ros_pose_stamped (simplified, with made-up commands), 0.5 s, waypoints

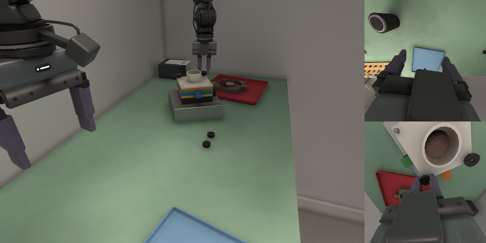R 381 -322 151, 0 0 -100, 90 43 0, 24. L 251 390 269, 0 0 -100, 0 -100 0, 94. Base. Camera -56 527 453, 47 -73 -50, -84 -54 -2
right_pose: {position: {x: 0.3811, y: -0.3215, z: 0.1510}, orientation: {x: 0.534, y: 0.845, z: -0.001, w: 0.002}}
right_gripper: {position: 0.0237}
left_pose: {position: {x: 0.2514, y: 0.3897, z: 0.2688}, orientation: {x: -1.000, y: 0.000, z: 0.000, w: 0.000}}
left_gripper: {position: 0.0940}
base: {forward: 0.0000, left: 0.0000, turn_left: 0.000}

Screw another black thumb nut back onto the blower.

right_pose: {position: {x: 0.3806, y: -0.3209, z: 0.1505}, orientation: {x: 0.900, y: 0.436, z: 0.002, w: 0.002}}
right_gripper: {position: 0.0000}
left_pose: {position: {x: 0.2513, y: 0.3898, z: 0.2688}, orientation: {x: -1.000, y: 0.000, z: 0.000, w: 0.000}}
base: {forward: 0.0001, left: 0.0004, turn_left: 0.000}
